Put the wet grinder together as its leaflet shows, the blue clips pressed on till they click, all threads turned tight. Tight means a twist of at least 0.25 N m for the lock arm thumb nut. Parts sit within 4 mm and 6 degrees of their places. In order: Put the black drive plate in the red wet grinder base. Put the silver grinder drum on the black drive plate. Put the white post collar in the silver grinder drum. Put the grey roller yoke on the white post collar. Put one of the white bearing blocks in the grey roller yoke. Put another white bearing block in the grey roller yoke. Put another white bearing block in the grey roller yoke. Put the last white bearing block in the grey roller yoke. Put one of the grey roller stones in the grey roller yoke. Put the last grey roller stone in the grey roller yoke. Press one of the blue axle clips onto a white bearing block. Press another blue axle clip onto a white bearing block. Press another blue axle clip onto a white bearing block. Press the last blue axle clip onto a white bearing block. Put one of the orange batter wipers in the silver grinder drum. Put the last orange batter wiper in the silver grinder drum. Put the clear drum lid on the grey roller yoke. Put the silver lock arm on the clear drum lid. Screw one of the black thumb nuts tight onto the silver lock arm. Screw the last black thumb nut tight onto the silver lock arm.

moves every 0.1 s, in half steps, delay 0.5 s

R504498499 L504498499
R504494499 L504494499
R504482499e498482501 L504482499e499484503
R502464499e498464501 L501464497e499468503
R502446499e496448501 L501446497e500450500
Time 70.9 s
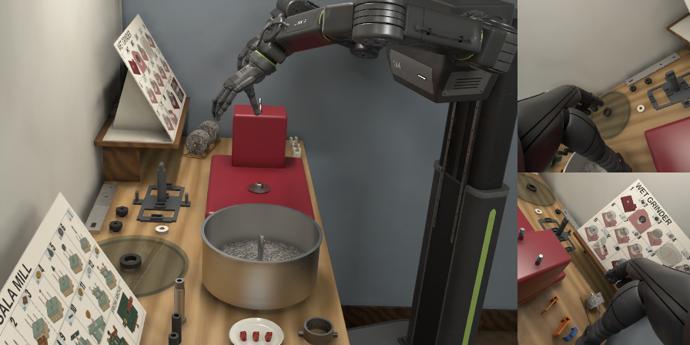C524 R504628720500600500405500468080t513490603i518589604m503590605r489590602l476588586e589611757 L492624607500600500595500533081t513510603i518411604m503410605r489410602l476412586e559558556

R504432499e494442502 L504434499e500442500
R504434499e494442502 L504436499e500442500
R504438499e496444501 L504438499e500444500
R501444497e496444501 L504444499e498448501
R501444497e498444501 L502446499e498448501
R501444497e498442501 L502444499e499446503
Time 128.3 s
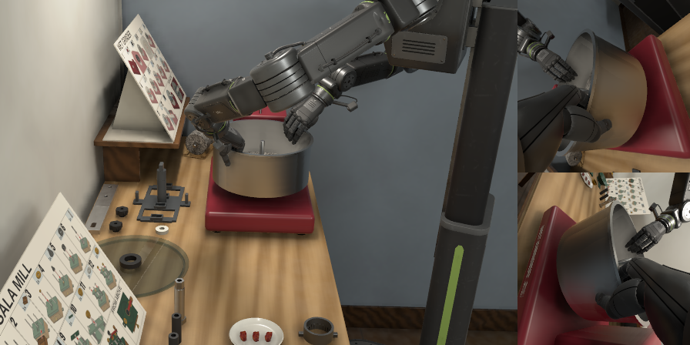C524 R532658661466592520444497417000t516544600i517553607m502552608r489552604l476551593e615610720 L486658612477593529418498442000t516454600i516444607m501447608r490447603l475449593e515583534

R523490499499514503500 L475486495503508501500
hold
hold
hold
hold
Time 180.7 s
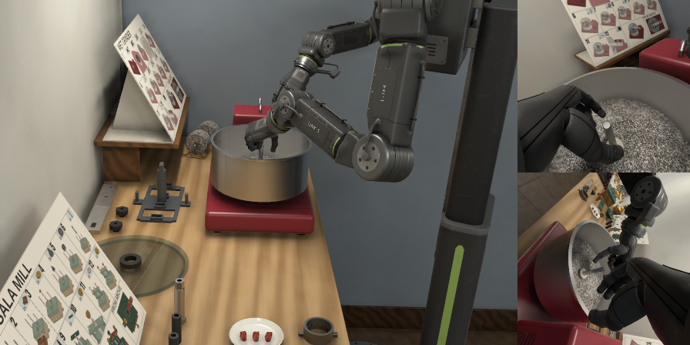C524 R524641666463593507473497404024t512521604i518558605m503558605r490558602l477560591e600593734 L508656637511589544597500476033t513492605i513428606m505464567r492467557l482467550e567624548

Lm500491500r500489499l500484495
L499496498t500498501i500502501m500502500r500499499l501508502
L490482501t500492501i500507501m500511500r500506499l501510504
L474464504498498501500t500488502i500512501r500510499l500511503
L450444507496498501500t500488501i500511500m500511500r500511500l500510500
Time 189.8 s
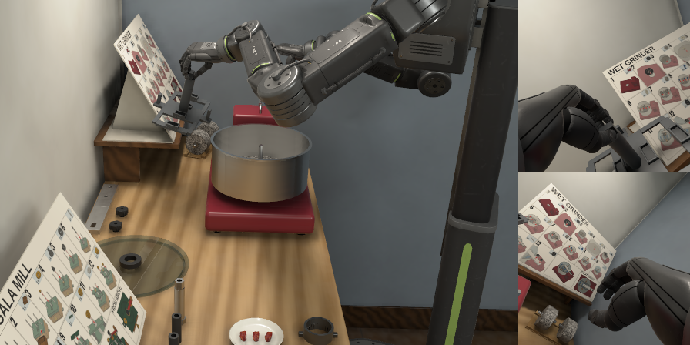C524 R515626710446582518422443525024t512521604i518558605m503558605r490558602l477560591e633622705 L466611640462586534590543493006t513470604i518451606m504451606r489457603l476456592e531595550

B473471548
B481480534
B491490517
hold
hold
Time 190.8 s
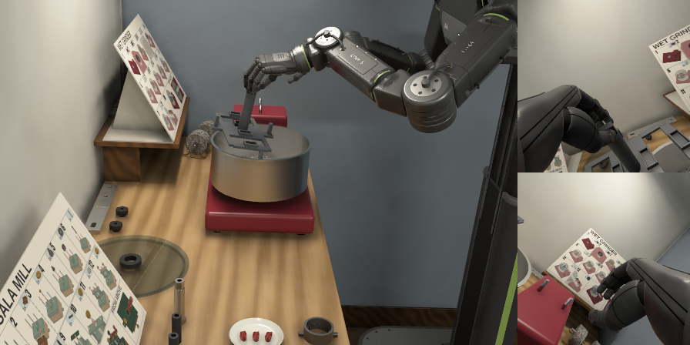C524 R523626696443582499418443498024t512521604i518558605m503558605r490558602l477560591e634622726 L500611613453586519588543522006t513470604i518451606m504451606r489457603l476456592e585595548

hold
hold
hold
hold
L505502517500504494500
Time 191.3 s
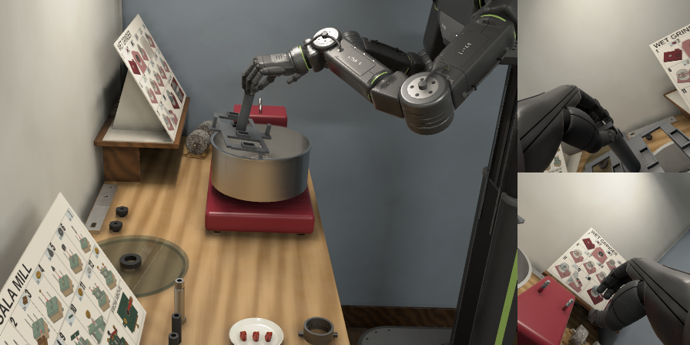C524 R523626696442582499418442498024t512521604i518558605m503558605r490558602l477560591e635622726 L500611614453586519587543522006t513470604i518451606m504451606r489457603l476456592e585595548

L503510535499506484500
L501520558498512473500
L504524572497514465500t501492498i499508497m500505498
L511520570498518459500
L519510561497518457500e456474541
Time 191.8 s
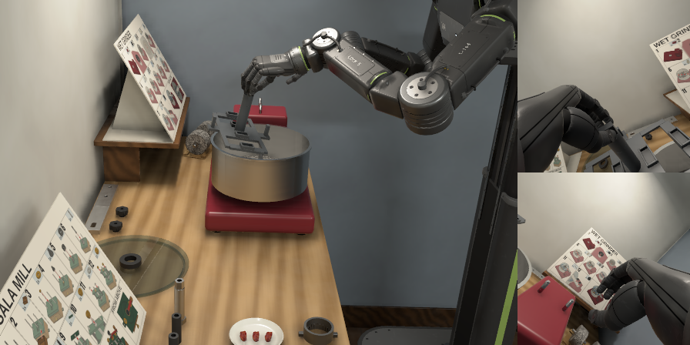C524 R523626696442582499418442498024t512521604i518558605m503558605r490558602l477560591e635622726 L500611613453586519588543522006t513470604i518451606m504451606r489457603l476456592e584595548

L526506549497518457500e459462530
L528506542498518459500t501490496m500503498e459456523
L530516541499514469500e468462518
L527528540498508482500e476474518
L522532535500504492500e486488517
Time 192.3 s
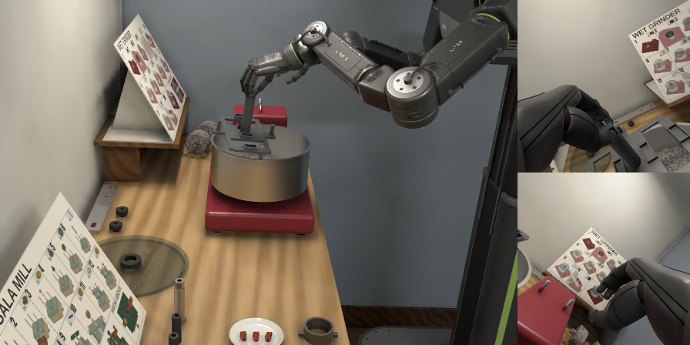C524 R523626696443582499418443498024t512521604i518558605m503558605r490558602l477560591e634622726 L502616627478595521597520512006t513471604i518452605m503452605r489457603l476456592e577593558

L515528527
L509516514
L506508506
hold
hold
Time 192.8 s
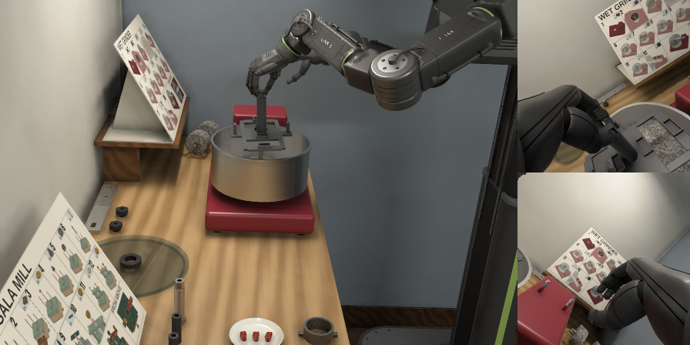C524 R523626696442582499418442498024t512521604i518558605m503558605r490558602l477560591e635622726 L507620635498598521600501503006t513471604i518452605m503452605r489457603l476456592e571587562

hold
hold
L502500499500502506500
L501504497501504510500
L501508497502504512500
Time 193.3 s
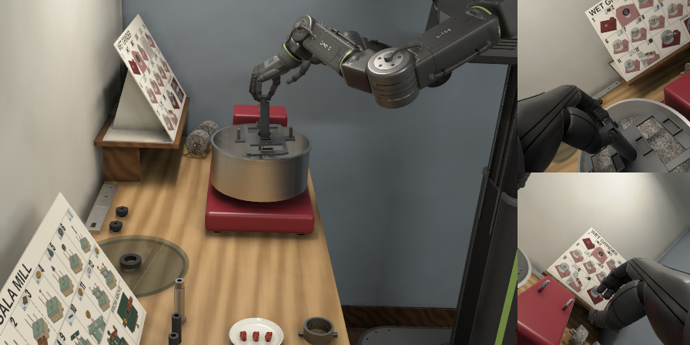C524 R523626696442582499418442498024t512521604i518558605m503558605r490558602l477560591e635622726 L508623638499598521600500503006t513471604i518452605m503452605r489457603l476456592e571587563

L501508497501504510500
L502508499
L502508499
L504510499
L504512499t500490497i500506498m500502499
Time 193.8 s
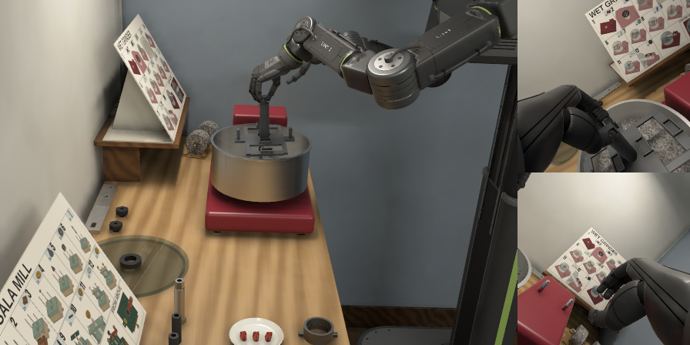C524 R523626696442582499418442498024t512521604i518558605m503558605r490558602l477560591e635622726 L508624638496598521600503502006t513471604i518452605m503452605r489457603l476456592e571588562

L504514499
L502514499
L502512499
hold
hold
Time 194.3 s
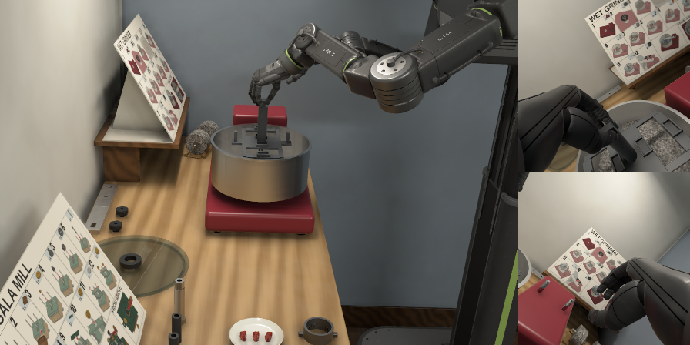C524 R523626696442582499418442498024t512521604i518558605m503558605r490558602l477560591e635622726 L508626638493597521600507500006t513471604i518452605m503452605r489457603l476456592e572590562

hold
L504512499
L504526499
L504538499503500501500
L504540499
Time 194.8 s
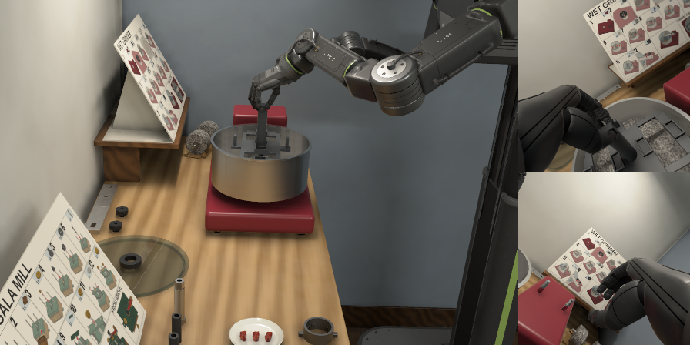C524 R523626696442582499418442498024t512521604i518558605m503558605r490558602l477560591e635622726 L508629638493597521600507500006t513470604i518452605m503451605r489457603l476456592e573591562

L504542499
L502540499
L502538499
L502532499
L504520499
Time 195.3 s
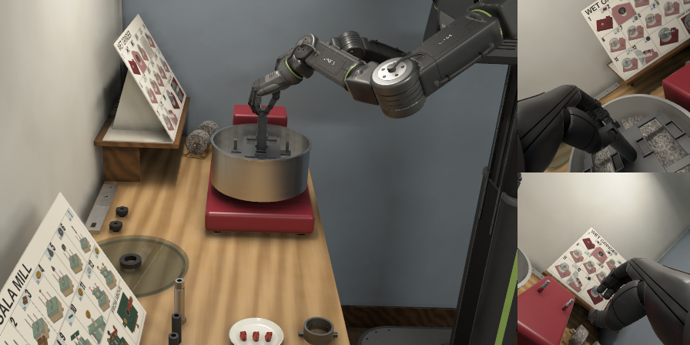C524 R523626696442582499418442498024t512521604i518558605m503558605r490558602l477560591e635622726 L508633638493597522600507500006t513470604i518452605m503451605r489457603l476456592e575593563

hold
hold
hold
hold
L502500499500498500500
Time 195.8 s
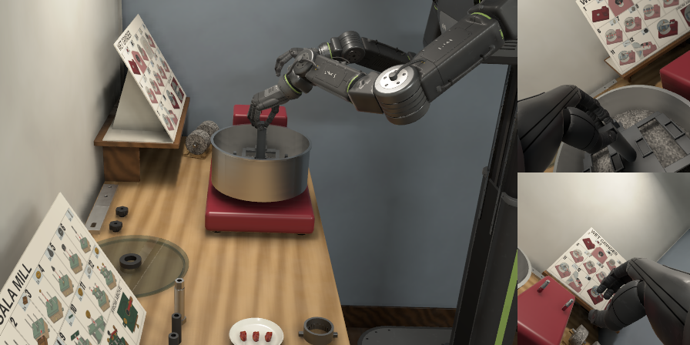C524 R523626696442582499418442498024t512521604i518558605m503558605r490558602l477560591e635622726 L508642638493597522600507500006t513470604i518452605m503451605r489457603l476456592e576597564

L502504499500494500500e497498503
L502506499
L502504499500494500500t501493498i499505498
L504502499t500498500i500502500m500501500
L506500498t500501500i500499500m500499500r500499500
Lt500501500i500498500m500498500r500498500l500498500
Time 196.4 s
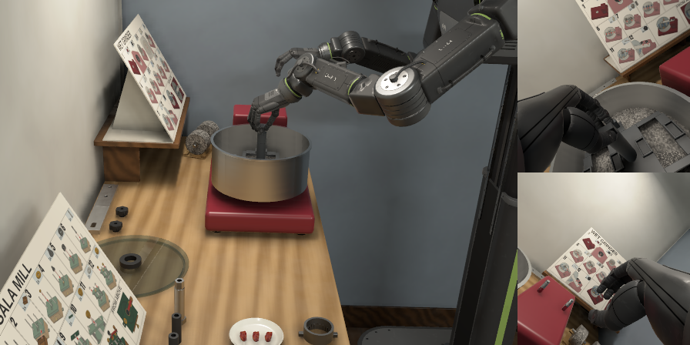C524 R523626696442582499418442498024t512521604i518558605m503558605r490558602l477560591e635622726 L508643638493597522600507501006t513470604i518452605m503451605r489457603l476456592e576597564

Lt500502500i500498500m500498500r500497500l500497500
Lt500502500i500498500m500497500r500497500l500496500
Lt500506500i500494500m500494500r500493500l499493500
Li500494500m500494500r500489500l500489500
hold
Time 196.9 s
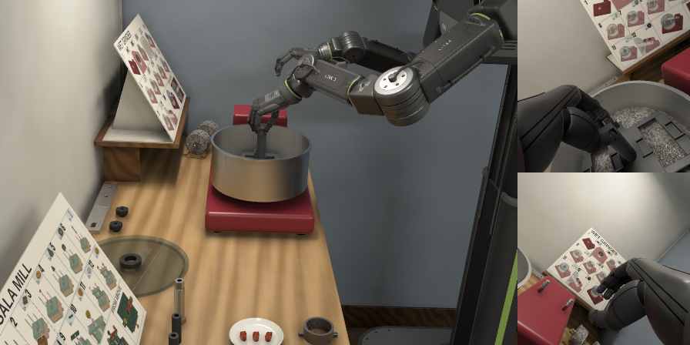C524 R523626696442582499418442498024t512521604i518558605m503558605r490558602l477560591e634622726 L508644638492597522600507504009t513472604i518451606m503451606r489457603l476456592e576597565

Lr500493500l500493500
Rt500499500i500501500 Ll501497500
Rt500493501i499508502m500495497r500497499
Rt500482502i498519502m501482482r501484489l502490497
Rt500474500i496524500m501481469r501477474l505476485
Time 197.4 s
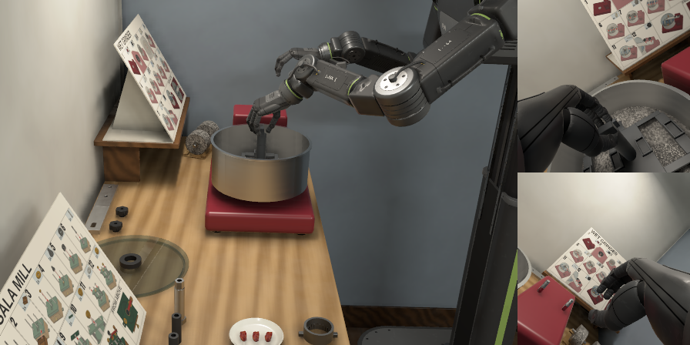C524 R523626696442582499418442498024t512521604i518558605m503558605r490558602l477560591e634622726 L508644638492597522600507504021t512477604i518445606m503444606r489447602l476446592e576597564

Rt501475498i496523497m500487467r502479461l505474469
Ri499514497m500496478r501492469l502485465
Ri498506498m501498490r501498483l500496477
Rt500497499m501499494
Rm501500496r500500495l501500496
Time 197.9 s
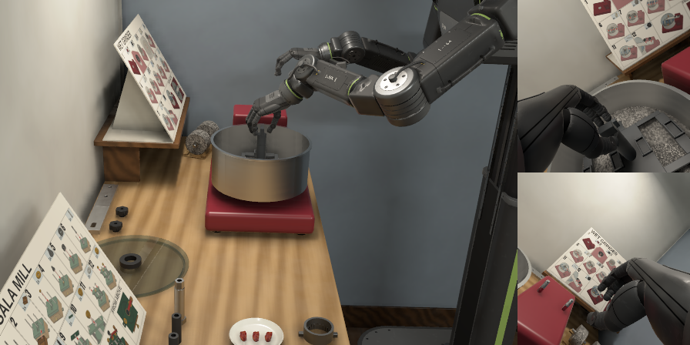C524 R523626696442582499418442498035t512510606i516571608m505545595r490548596l478554590e634622726 L508644638492597522600507504023t512478604i518443606m503443606r489442602l477441592e576597564

R503492503499500496500t500509501i500496501m500500497l501500496 L503490497
R504480513496498489500t500515501i500490501r500501497 L504472492
R504468526493496479500t500515501i500489501l500500499 L510458478497500505500
R506460538492492469500t500512500i500487500 L519456454494498514500
R509462543491492463500t500511500i500488500 L530462428490498522500
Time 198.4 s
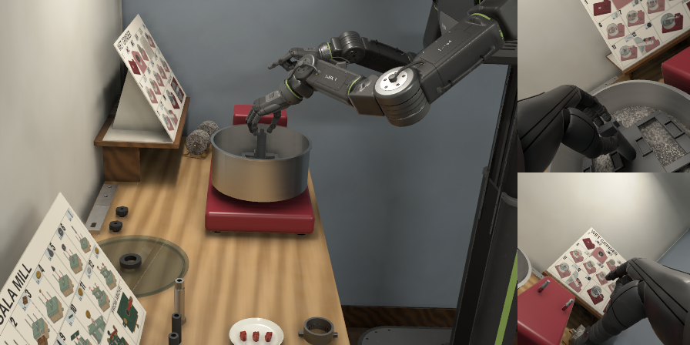C524 R523626696442582499418442498060t513490603i513589604m505536564r492533559l482532553e634622726 L508644638492597522600507504023t512478604i518443606m503443606r489442602l477441592e576597564

R513472542490490461500t500507500i500488500 L537468403487496527500
R518498538490492461500t500505500i500495500 L542472386487496531500e559486402
R523534539492492461500t500501500i500498500 L544474379487496533500e567480399
R529570539492492461500t500512498i501488498m500500498r500500499l500500499 L546476379485496534500e574476403
R532600542489492459500t500501500i500498500m501500500r500500501l500501500 L546476379485496532500e580472408
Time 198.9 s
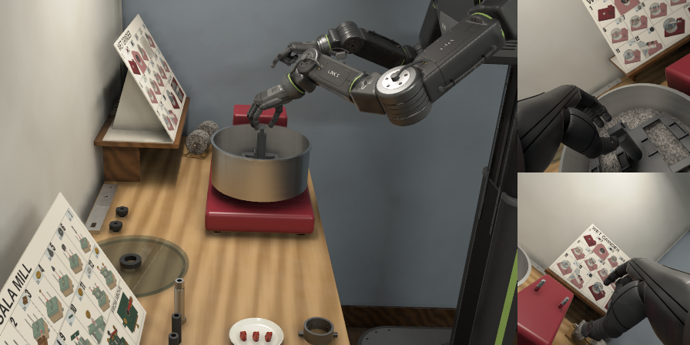C524 R524622701453588494412453498035t513507605i513574605m505536563r492534555l482533550e628615737 L510638633488597520599512504023t512478604i518443606m503443606r489442602l477441592e579596558

R531616545490492461500t500508499i500492499m500500499r500500499l500500499 L545476381485496532500e584468415
R528624550491492463500t499495501i499505501m500500501r500500501l500500501 L543478384485496532500e584462421
R526624557493494471500t500496500 L540480393486496529500
R524620564 L536482407487498525500
R523616573498498492500t500498500i500502500 L529486426490498520500
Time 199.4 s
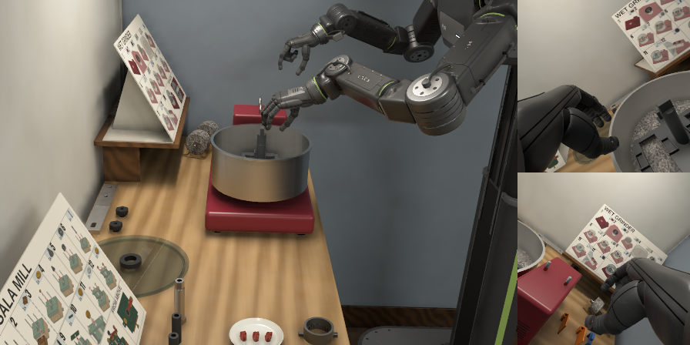C524 R528627709480597486402479495018t513518604i513560605m505536562r492534555l482533550e627607748 L517632610466593511594534505023t512478604i518443606m503443606r489442602l477441592e593592538

R521614579 L521490445492498515500
R518612584 L515494466
R514608586 L507496483
R512600580 L504498492499500503500
R511586570
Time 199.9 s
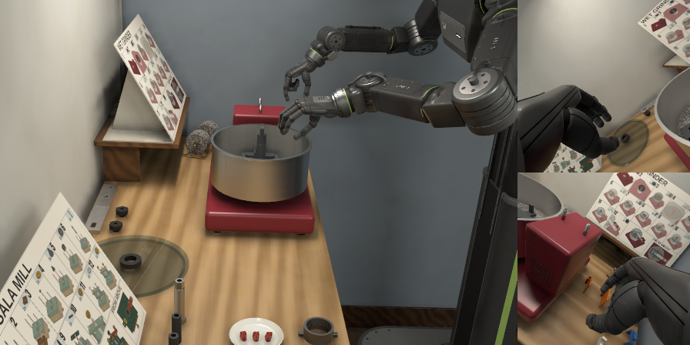C524 R535654721502598479400500490023t513514604i512564605m505536562r492534556l482533551e629604751 L525627586446584500584554503023t512478604i518443606m503443606r489442602l477441592e608584524

R511568555
R508548539
R506532525
hold
hold
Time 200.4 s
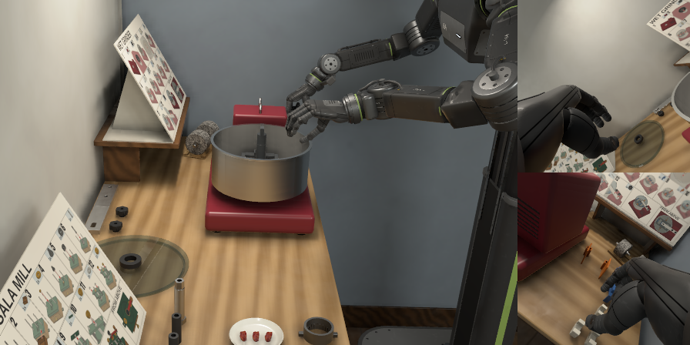C524 R537675736502598478401500490024t513514604i513565605m505536562r492534556l482533551e628605749 L526626582443582498582557502023t512478604i518443606m503443606r489442602l477441592e611582522

hold
L502498499
hold
hold
R502504499500506500500
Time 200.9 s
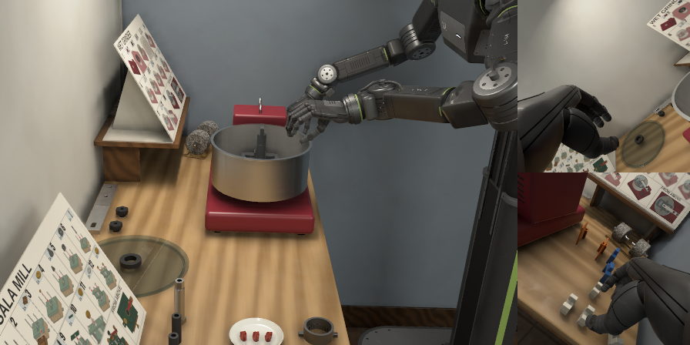C524 R538683743502598479400500490024t513514604i513565605m505536562r492534556l482533551e626607747 L526626582443582498582558502023t512478604i518443606m503443606r489442602l477441592e611582522

R502510499500512500500
R504520499502518499500
R503528501502522499500t500503500i500498500
R503538501502518499500t500504500i500496500r500500499l500500499
R502546499t500502500i500498500
R502542499t500504500i500495500
R502532499t500504500i500495500
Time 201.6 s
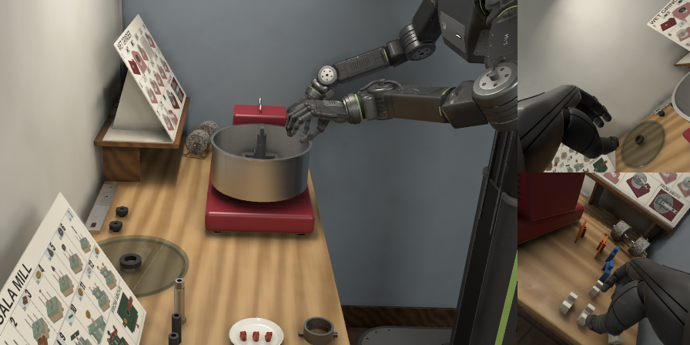C524 R538685743501598479400500496024t513514604i513565605m505536562r492534556l482533551e626608746 L526626582443582498582557502023t512478604i518443606m503443606r489442602l477441592e611582522

R502520499t500504500i500495500
R502510499t500504500i500495500
Rt500504500i500495500
Rt500504500i500495500
Rt500502499i500497499
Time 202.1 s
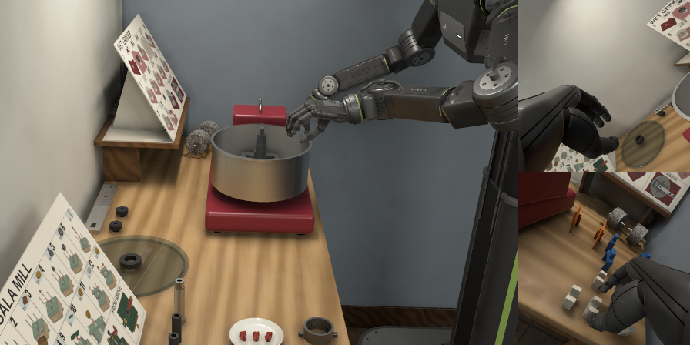C524 R538693743500598480400500504016t513519604i513559605m505536562r492534555l482533550e624612742 L526626582443582498582557502023t512478604i518443606m503443606r489442602l477441592e611582522

Rt500508498i501491497m500500498r500500499l501500499
Rt501514496i502486495m500500497r500500497l501500498
Rt501515496
R501488497t501516496i502486496m500500497l501500498
R500464494t501515496m500500497r500500498l501500498
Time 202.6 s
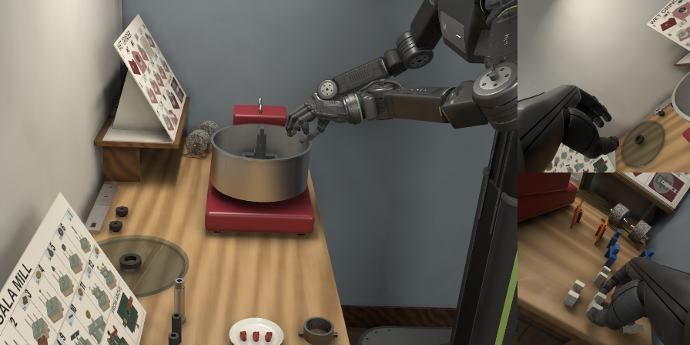C524 R538695743500598480400500504011t513522605i513555606m505536562r492534555l482533550e623612741 L526626582443582498582558502023t512478604i518443606m503443606r489442602l477441592e611582522

R496436480r500500498
R492410461m500500497r500500498l500500498
R486394442499500503500
R484384428m500500497r500500498l500500498
R482380422
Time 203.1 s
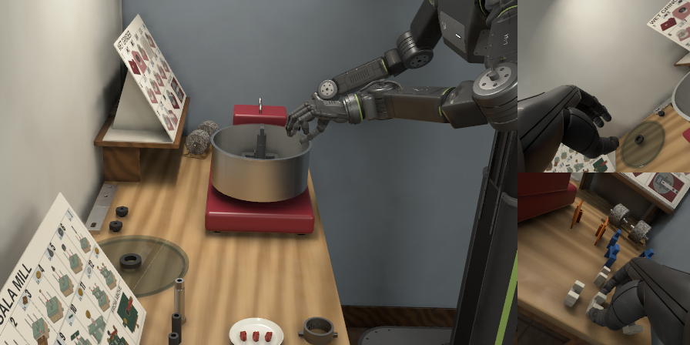C524 R538693743500598480400500504010t513523604i513554605m505537558r492534552l483533547e624612742 L526626582443582498582557502023t512478604i518443606m503443606r489442602l477441592e611582522

R481380420
R479378421m500501499r500501499l500501499
R479378421499500503500
R478380417
R479386412
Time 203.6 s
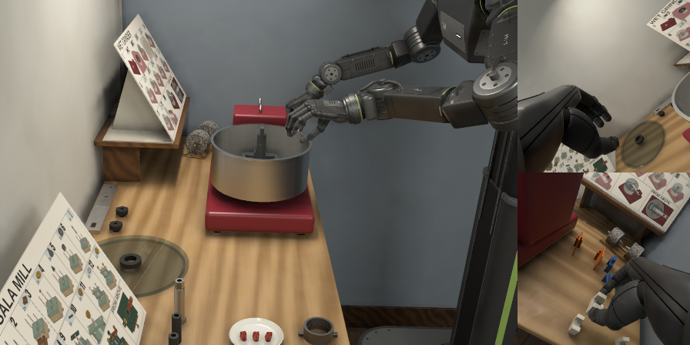C524 R535672732499598480400499504010t513523604i513554605m505537554r492533549l482533544e630608746 L526626582443582498582558502023t512478604i518443606m503443606r489442602l477441592e611582522

R476396403499498504500r499501499l500501499
R473410393499498509500
R472426383498498515500
R469444374498498521500
R469460367498496528500
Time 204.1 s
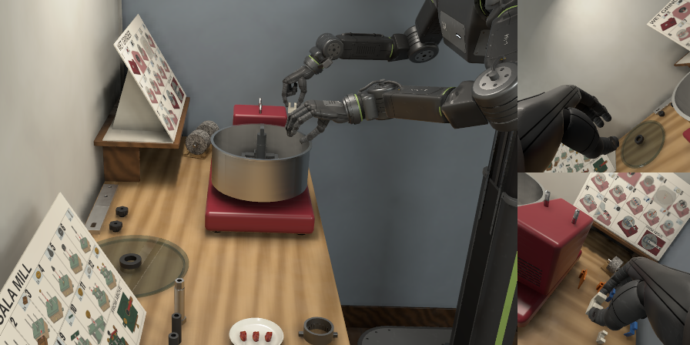C524 R530646713497598480400498504010t513523604i513554605m505537553r492534548l482534543e627609745 L526626582443582498582558502023t512478604i518443606m503443606r489442602l477441592e611582522

R468474363499496530500m500500499r500501499
R467488362498496532500
R468502363498498532500
R465522368499498523500
R464546377499498504500
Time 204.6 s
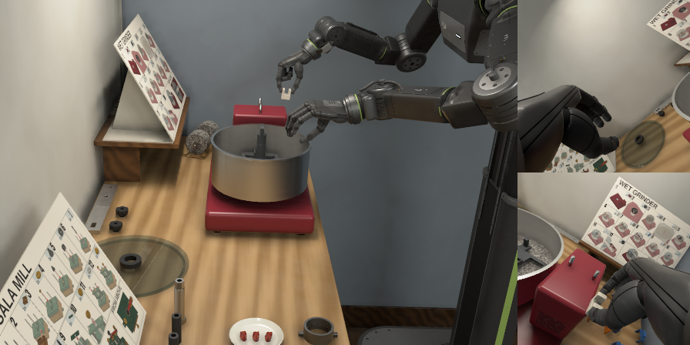C524 R523634691487597480401488503010t513523604i513554605m505537553r491535547l482535543e616616734 L526626582443582498582557502023t512478604i518443606m503443606r489442602l477441592e611582522

R463570388499498484500e441504412
R464590404501498468500e419484442
R466598425501498462500e408468468
R470594444501500464500e412462479
R478580463501500470500e432468477
